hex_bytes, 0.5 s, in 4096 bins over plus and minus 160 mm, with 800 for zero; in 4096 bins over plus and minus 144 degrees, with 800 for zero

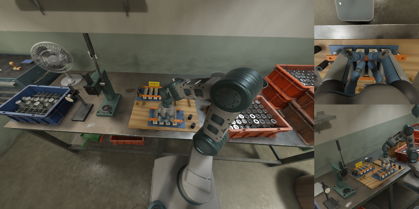R 57 625 388, 1 100 1, -65 0 76, 16, tips 0 -18 157, 17 0 158, 0 18 158, -18 0 158. Base. Head 4 50. Camera 1543, 0 77 64, 100 0 0

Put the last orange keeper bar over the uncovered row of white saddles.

8068008217FE803800FD3800800800800800800800800800800800800800800800800800
